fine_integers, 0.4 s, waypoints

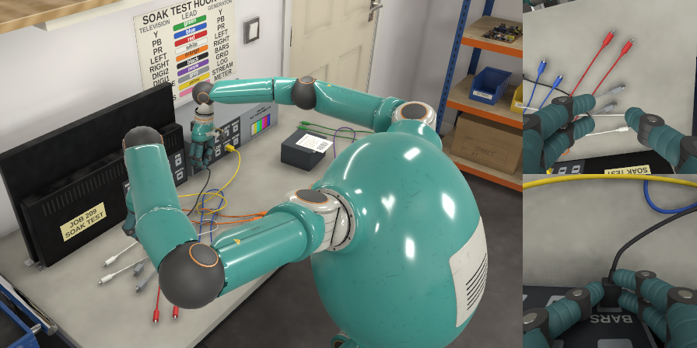R 634 -43 897, 0 11 -99, -16 98 11, 9, tips 0 -13 144, 12 11 146, -12 14 147. L 340 394 1070, 12 -4 -99, 25 97 -1, 26, tips 0 22 146, 12 -21 147, -12 -21 147. Base. Camera -340 873 1785, 51 -64 -57, -78 -63 1
63411,-4341,89673,-2442,31144,1669,857,0,-1322,14447,1152,1098,14579,-1152,1392,14670,34028,39355,106971,3721,29941,-358,2632,0,2236,14551,1151,-2102,14669,-1152,-2110,14661,0,0,0

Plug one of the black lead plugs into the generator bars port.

64250,-4307,89779,-2354,30956,1680,0,0,1276,12911,1152,-863,13631,-1151,-954,13619,34297,39394,106865,3724,29966,-370,2617,0,2226,14553,1152,-2091,14674,-1151,-2151,14684,11,1,1
